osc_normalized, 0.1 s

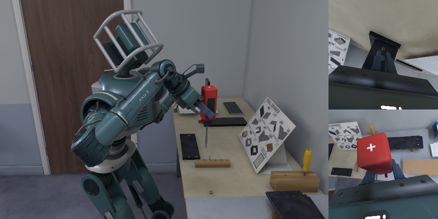R 429 -190 473, 58 42 -70, 58 -81 0, 42. L 164 746 76, 75 20 -63, -40 89 -20, 12. Base. Camera 617 -1070 829, -33 87 -36, 93 36 -1

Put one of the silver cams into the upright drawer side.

[0.000, 0.000, 0.000, 0.000, 0.000, 0.000, 0.42, 0.012, -0.003, -0.029, 0.000, 0.000, -0.006, 0.99, 0.000, 0.000, 0.000]
